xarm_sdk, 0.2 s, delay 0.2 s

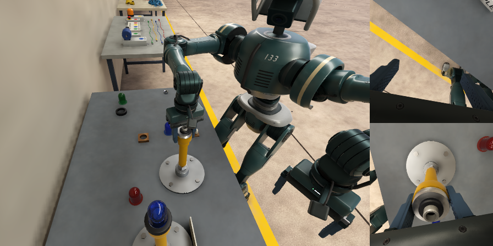R 492 56 216, 0 -1 -100, 98 -19 0, 53. L 416 424 244, 0 0 -100, 0 -100 0, 110. Base. Camera 770 424 684, -45 -60 -66, -82 57 4
right.set_servo_cartesian([492.1, 56.0, 215.5, 179.8, 0.3, 79.2])
right.set_gripper_position(412)
left.set_servo_cartesian([415.7, 424.2, 244.2, 180.0, 0.1, 0.0])
left.set_gripper_position(850)
base.move(0.0, 0.0, 0.0)

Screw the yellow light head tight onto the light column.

right.set_servo_cartesian([491.6, 55.2, 217.5, 179.9, 0.5, 82.2])
right.set_gripper_position(505)
left.set_servo_cartesian([415.3, 424.1, 244.5, 180.0, 0.0, 0.0])
base.move(0.0, 0.1, 0.0)
